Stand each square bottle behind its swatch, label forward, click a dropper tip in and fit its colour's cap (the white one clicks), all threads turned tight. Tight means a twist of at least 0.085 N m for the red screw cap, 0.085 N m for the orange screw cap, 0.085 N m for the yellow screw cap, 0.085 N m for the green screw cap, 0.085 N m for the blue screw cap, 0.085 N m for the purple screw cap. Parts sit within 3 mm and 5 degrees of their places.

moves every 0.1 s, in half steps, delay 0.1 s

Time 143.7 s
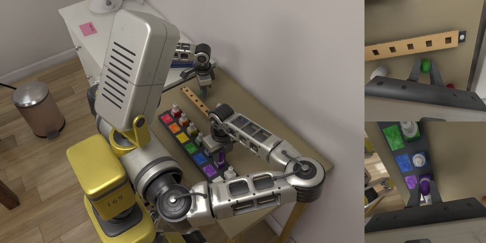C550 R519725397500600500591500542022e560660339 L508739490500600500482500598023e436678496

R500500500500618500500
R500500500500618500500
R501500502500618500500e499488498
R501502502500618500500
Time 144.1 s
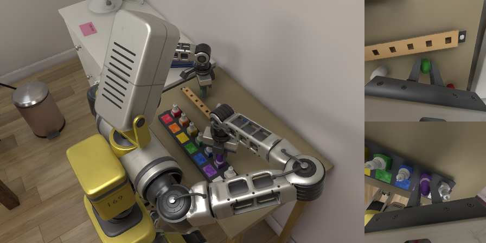C550 R519725397500600500590500457022e560658338 L508739490500600500482500598023e436678496

R500502500500620500500
R500502500500620500500e495484503
R500502500500618500500
R500502500500618500500
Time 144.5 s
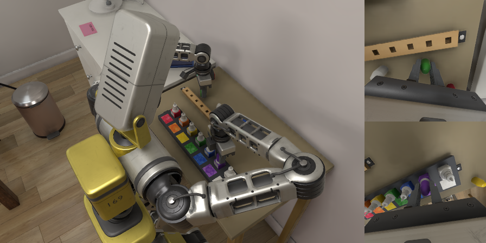C550 R519725397500600500524500403022e559655339 L508739490500600500482500598023e436678496

R500502500500612500500
R500502500500600500500
R500502500498576501500
R500500500498540501500
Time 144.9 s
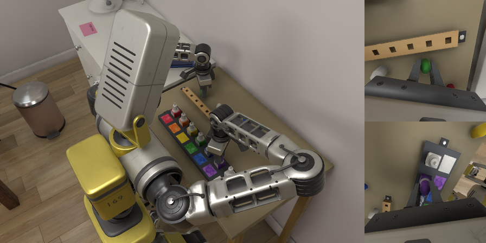C550 R518725397500600500448501415023e558653339 L508739490500600500482500598023e436678496

R502500499500514500500
hold
hold
R500500500500494500500
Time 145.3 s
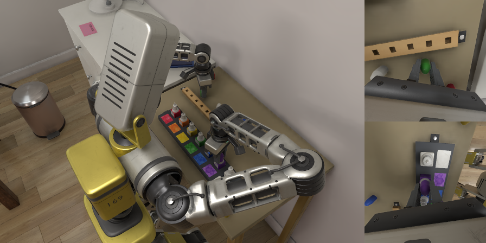C550 R518725397500600500434500425023e558653339 L508739490500600500482500598023e436678496

R500500500500488500514
R500500500500490500500
hold
hold
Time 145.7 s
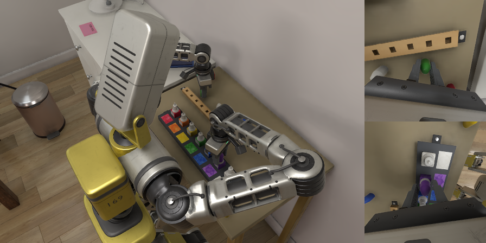C550 R518725397500600500439500421037e558653339 L508739490500600500482500598023e436678496

L502500499500498500500
R501490502500492500500 L499486491500492500500
R503478501500480500500 L498466478500484500500
R504460500500458500500e495480489 L497434453500464500500
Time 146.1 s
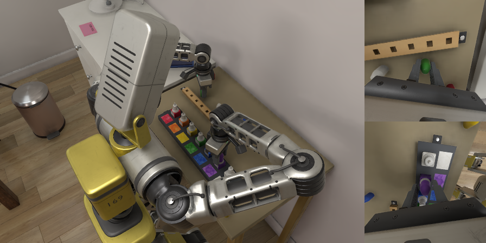C550 R519724397500600500441500419037e558653339 L508738490500600500480500598023e436678496

R512448497500434500500 L497410425500444500500
R534458498500418500500 L495402400500428500500
R556476496500412500500 L494410382498418501500
R581492495500410500500e514544457 L494436378498414501500e543460490
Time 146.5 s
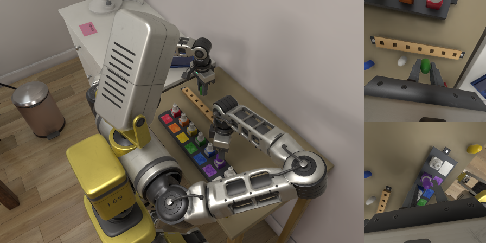C550 R522715397500600500481500402037e558651335 L507721475501600501445500583023e438672496

R600498495500410500500e513550455 L494462378498416501500e547440485
R614502494500410500500e507536458 L494482378498416501500e553444480
R620502493502410499500 L491494377498416501500e558442472
R621502495502410499500 L492502383497418499500e561448465
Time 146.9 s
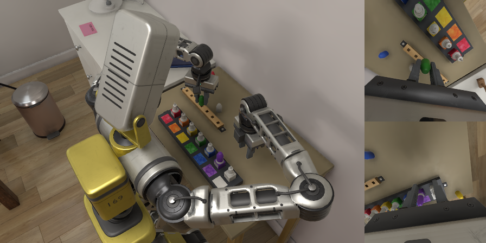C550 R543714395499600500545500411037e560659325 L505711448500600501407500536023e448662492

R622500494501410497500 L494504398499424498500e560460464
R619504496501410497500 L496506416498436501500e555474464
R612512495501410497500 L497510441498456501500
R596528496500416500500 L498512466499472498500
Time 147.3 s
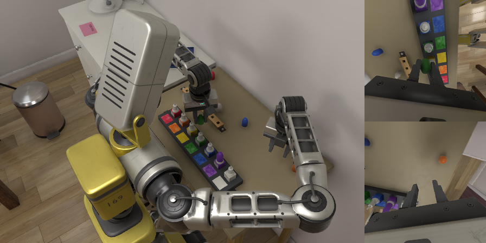C550 R569714394499600500591501458037e561663322 L503712426500600500402500482023e461653484

R570550500499434498500 L499512487
R543560502501456497500 L500512496
R520548502501476497500
R505528501 L500504500
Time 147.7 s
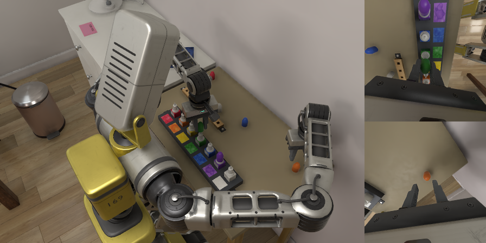C550 R584724393499600500600501505037e561668324 L503714422500600500405500470023e464652482

R501512502
hold
hold
R498510501 L501510502
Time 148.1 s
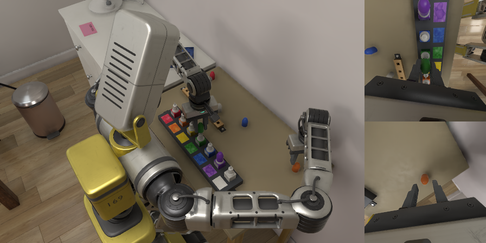C550 R585727393500600500600500509037e562670325 L503715422500600500405500470023e464653482

R497522502 L501522502
R498546504 L500530500
R499562503 L500530500
R500550500 L500526500
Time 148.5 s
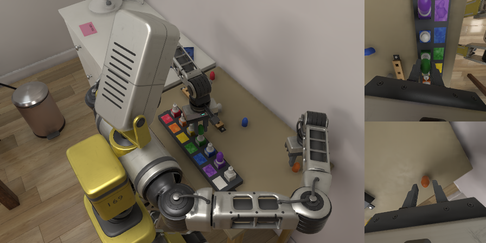C550 R585732393500600500600500509037e562672325 L503719422500600500405500470023e465655483

R502524499501500502463 L500520500
L500516500
R500502500500500500500 L500520500498504501500
L500520500499530503500
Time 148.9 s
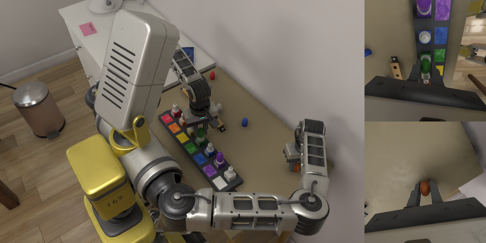C550 R585739393499600500600501509023e562675326 L503722422501600500405501470023e465657483

L500520500500562500500
L500520500500590500500
L501520502500608500500e502516503
L501506502500614500500e501508502
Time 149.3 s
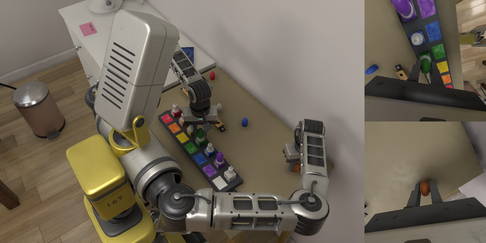C550 R585739393500600500600500509023e562675325 L503724422500600500400500510023e466659483

L501504502500616500500
L500504500500616500500
L500504500500616500500
L500504500500616500500e502506499
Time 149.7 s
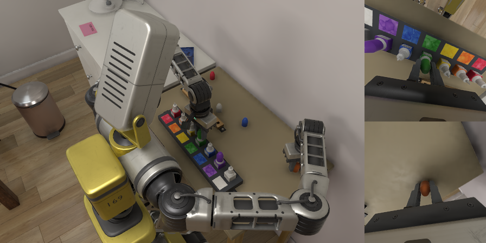C550 R585739393500600500600500509023e562675325 L503724422500600500442500581023e466661483

L500504500500614500500
L500504500500614500500
L498504501500616500500
L498504501500616500500e500506500
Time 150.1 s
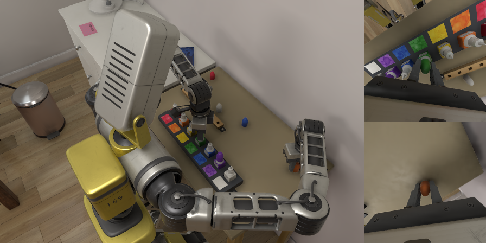C550 R585739393500600500600500509023e562675325 L503724422500600500523500597023e466663484

L500504500500616500500
L501504502501616502500
L499504503500616500500
L499504503500616500500e498506504
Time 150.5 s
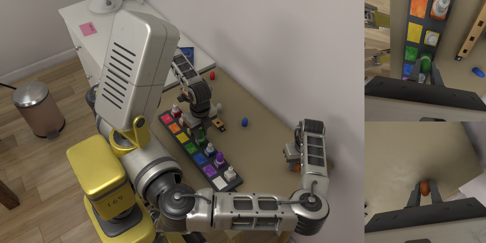C550 R585739393500600500600500509023e562675325 L503724421500600500589501546023e467665484

L499504503500616500500
L501504502502616499500
L501504502500614500500
L501504502500614500500e500502500
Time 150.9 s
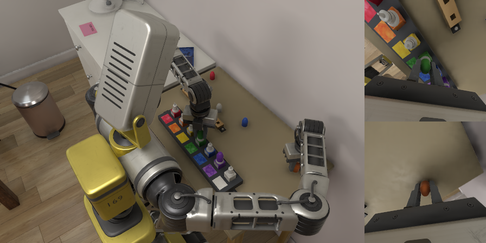C550 R585739393500600500600500509023e562675325 L503724422500600500593500463023e466667484

L501504502500616500500
L501504502500616500500
L501504502500616500500
L501504502499616498500
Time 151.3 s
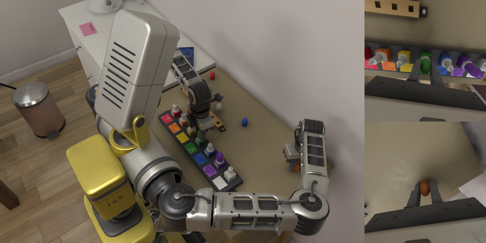C550 R585739393500600500600500509023e562675325 L503724422499600500533500406023e467668484

L501504502500612500500e500502500
L501504502500598500500
L501504502500580500500
L501504502500546500500
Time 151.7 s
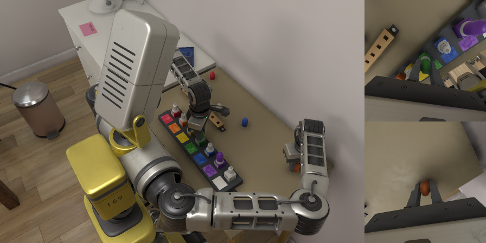C550 R585739393500600500600500509023e562675326 L503724422500600500455500411023e467668484

L501504502500516500500
hold
hold
L500500500500500500500
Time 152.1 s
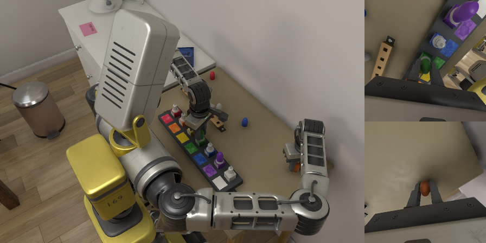C550 R585739393500600500600500509023e562675326 L503724422500600500437500422023e466669484

hold
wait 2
L501500502500500500513
hold
L500500500500498500500
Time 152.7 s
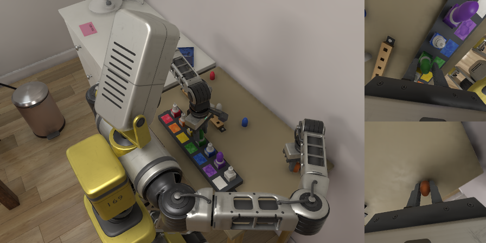C550 R585739393500600500600500509023e562675325 L503724422500600500437500422036e466669484

L500500500500474500500
L502500499500442500500
L502500499500412500500
L500500500500392500500
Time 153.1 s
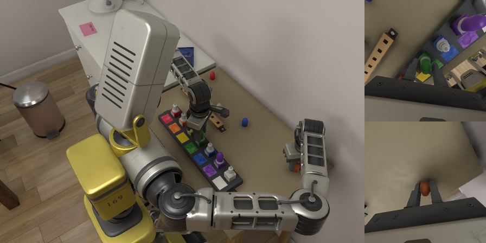C550 R585739393500600500600500509023e562675325 L503724422500600500462500407036e466669484

L500500500500384500500e498488501
L500500500500382500500
L500500500500380500500
L500500500500380500500
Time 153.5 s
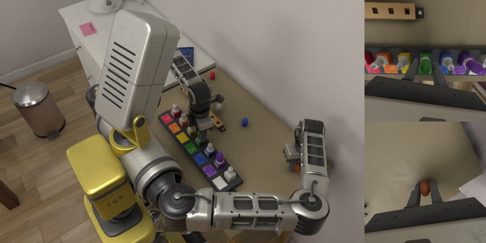C550 R585739393500600500600500509023e562675325 L503724422500600500545500411036e466668484

L500500500500382500500
L500500500500382500500e498488501
L500500500500380500500
L500500500500380500500
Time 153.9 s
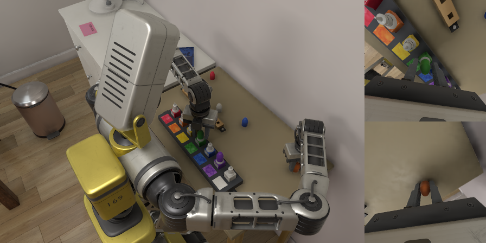C550 R585739393500600500600500509023e562675325 L503724422500600500598500479036e466667484

L500500500500380500500
L500500500500382500500e498492501
L500500500500382500500
L502500499500380500500
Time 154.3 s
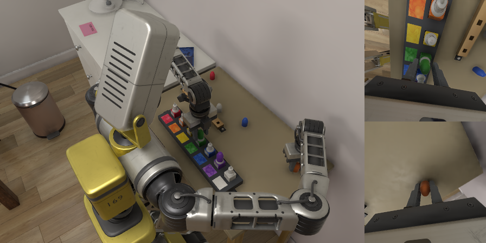C550 R585739393500600500600500509023e562675325 L503724422500600500578500562036e466665484

L500500500500380500500e501488497
L500500500500382500500
L500500500500396500500
L500500500498414501464
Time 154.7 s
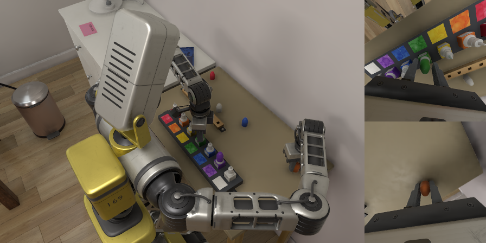C550 R585739393500600500600500509023e562675325 L503724422500600500503500600036e466663484

L500500500500446500500
L501500502500478500500
hold
L501500502500502500500
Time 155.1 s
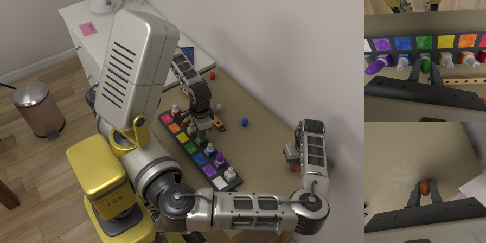C550 R585739393500600500600500509023e562675325 L503724422500600500470500596023e466663484

L500502500500526500500
L500502500500558500500
L500502500500588500500e500498500
L500502500500608500500
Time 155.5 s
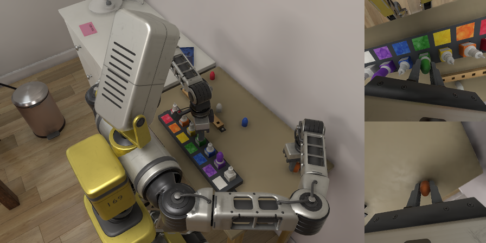C550 R585739393500600500600500509023e562675325 L503724422500600500499500600023e466664484

L500502500500616500500
L500502500500618500500
L500502500500620500500
L500502500500620500500e499508503
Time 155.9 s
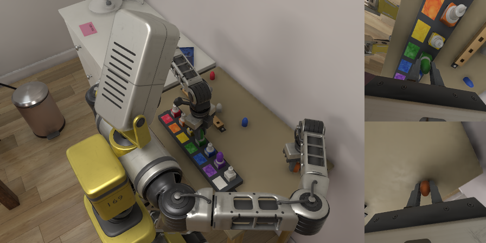C550 R585739393500600500600500509023e562675325 L503724422500600500575500566023e466665484

L500502500498618501500
L500502500498618501500
L500502500500620500500e500504500
L500502500500620500500
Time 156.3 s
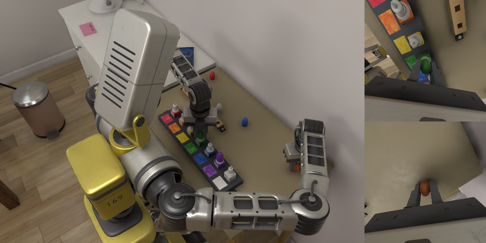C550 R585739393500600500600500509023e562675326 L503725422500600500599500484023e466667484

L500502500500620500500
L500502500500620500500
L500502500500620500500e500500500
L501502502500618500500
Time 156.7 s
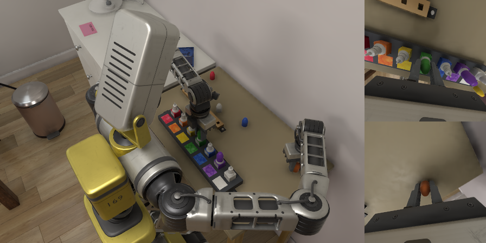C550 R585739393500600500600500509023e562675325 L503725422500600500550500413023e467668484

L501502502500618500500
L501502502500618500500
L501502502500608500500
L497502502501592502500e500496500
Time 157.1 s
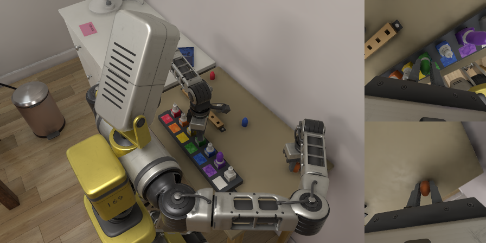C550 R585739393500600500600500509023e562675325 L503725421500600499468499405024e466669484

L499502503502558499500
hold
L501502502500506500500
hold
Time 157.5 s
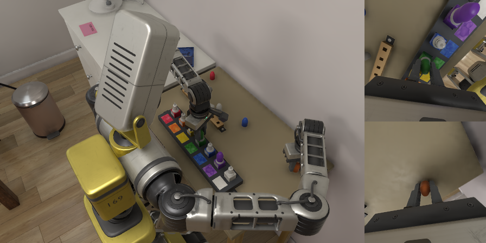C550 R585739393500600500600500509023e562675325 L503725422500600500438500421023e466669484

hold
L501502502500494500500
L501502502500488500514
L501502502502490499500
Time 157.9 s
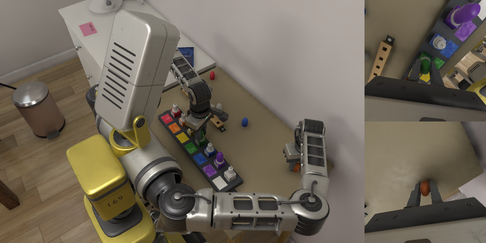C550 R585739393500600500600500509023e562675325 L503725422500600499440499420023e466669484

hold
hold
R500500500500498500500 L500498500500498500500
R495492503500492500500 L500490500500488500500
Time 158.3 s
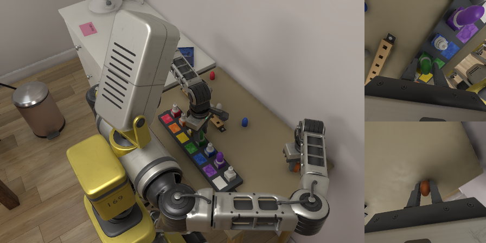C550 R585739393500600500600500509023e562675325 L503725422500600500443500418037e466669484

R488482507500480500500 L500478500500474500500
R474458516500458500500 L500456504500448500500
R456436524500434500500 L502440515500424500500
R435416535500416500500 L506446536500408500500
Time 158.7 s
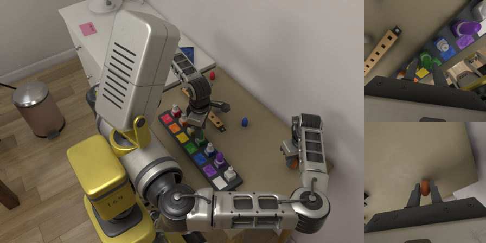C550 R581733395500600500595500531023e562673326 L503718423500600500469500405037e466666484

R415408545500408500500 L511464561500400500500e457478521
R399418554500404500500 L514484589500398500500e440488529
R388436558500402500500 L519496612500398500500e433500531
R383462562498402501500 L521500628500396500500e434502526
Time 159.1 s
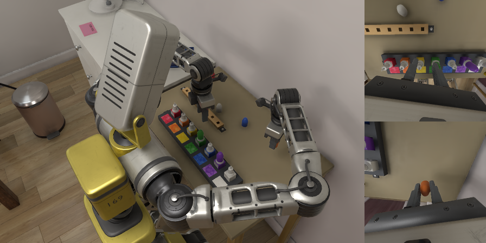C550 R562715406500600500553500585023e561665332 L506712438500600500541500409037e457661488

R383482562498402501500 L520502630501396502503
R381494563501402502500 L521500632500398500500
R381498563501404502500 L521500632500400500500
R381500563501404502500 L521500632503398501500e481500504
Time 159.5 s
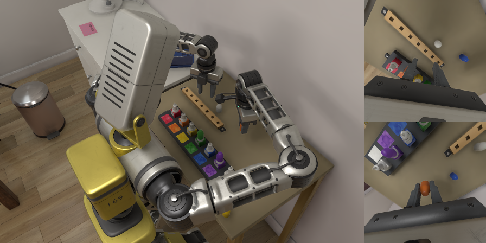C550 R536711419500600500482500598023e559662348 L511711466500600499593500464040e445662493

R384500563500402500500 L523502631503398501500e496496500
R384500563500402500500 L524500633502398499500e506500499
R383500562501402502500 L523504631502398499500e523502495
R391502556501402502500 L521518620503400501500e533506492
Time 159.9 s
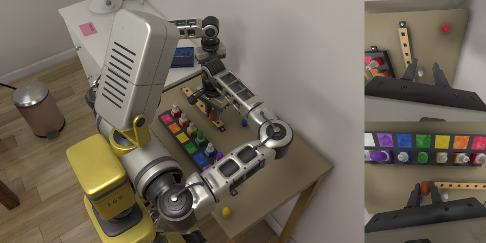C550 R511711433500600500421500561023e549662369 L516712495500600499592500539040e443663494

R403500552501404502500 L520534602503404501500e539514491
R421500543501408502500 L514556578502420499500e531524493
R438504533502416499500 L510570552502442499500
R459508520502438499500 L508558525502468499500
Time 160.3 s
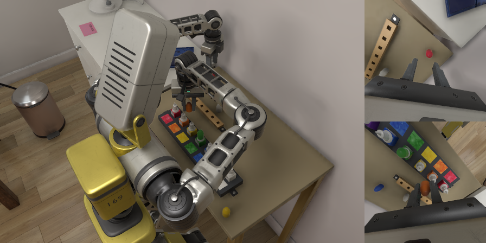C550 R492711444500600499400500495023e536663385 L519721515500600499549501587040e450666492

R477512512500460500500 L506536506502488499500
R491512505501482502500 L503516501
R497512502 L502506499
R500508500500500500500
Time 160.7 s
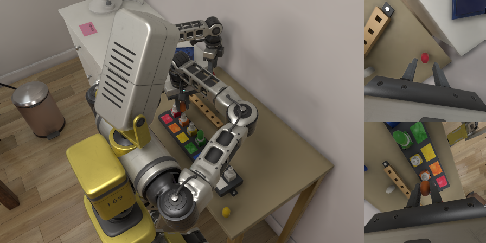C550 R487714446500600500405500470023e531665389 L520727517500600500540500591040e452670492

R500506500
hold
hold
hold
R501512497 L500510500
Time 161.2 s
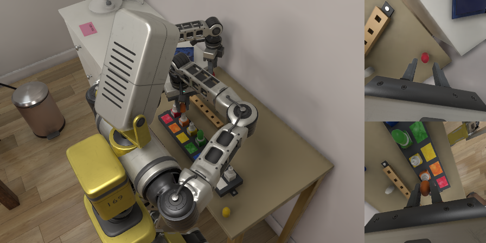C550 R487715446500600500405500470023e531665389 L520727517500600500541500591040e452670492

R501524497 L498522501
R502530499 L497546499
R502530499 L499560498
R500526500 L500548500
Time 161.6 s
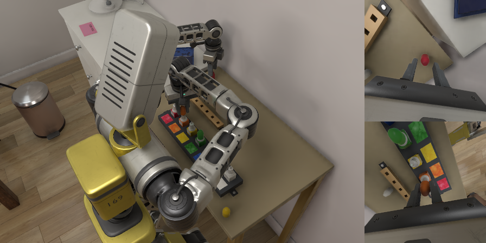C550 R487719446500600500405500470023e531667389 L520732517500600500541500591040e452672492

R500522500 L502524499500500500460
R500516500 L500508500
R500518500500504500500
R500520500497530499500
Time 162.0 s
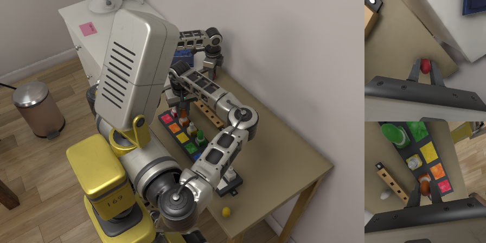C550 R487722446500600501404500470023e532669389 L520739517500600500541500591023e453675491

R502520499497562499500
R501508502500588500500
R500504500500606500500
R501504502500614500500
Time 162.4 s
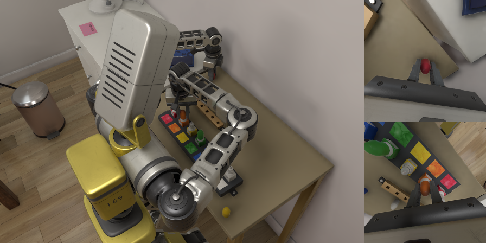C550 R487724446500600500401500510023e532670389 L520739517500600500541500591023e453675491

R501504502500616500500
R501504502500616500500
R501504502500616500500
R501504502500616500500
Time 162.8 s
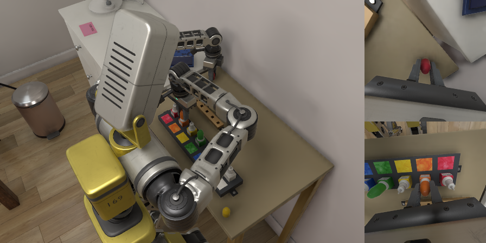C550 R487724446500600500442500581023e531669389 L520739517500600500541500591023e453675491

R501504502500616500500
R501504502500616500500
R501504502500618500500
R501504502500618500500
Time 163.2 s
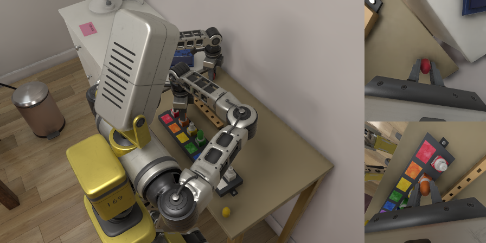C550 R487724446499600500523500597023e531668389 L519739517500600500541500591023e453675491

R503504501500616500500
R503504501500616500500
R503504501499616498500
R503504501499616498500
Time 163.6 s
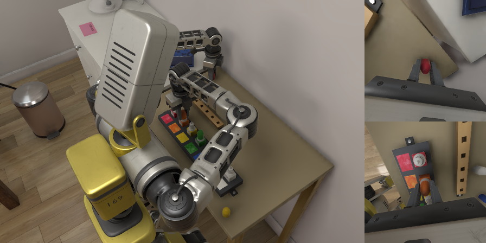C550 R487724446499600500589500546023e532667389 L519739517500600500541500591023e453675491

R503504501500616500500
R503504501500616500500
R502504499500616500500
R502504499500616500500
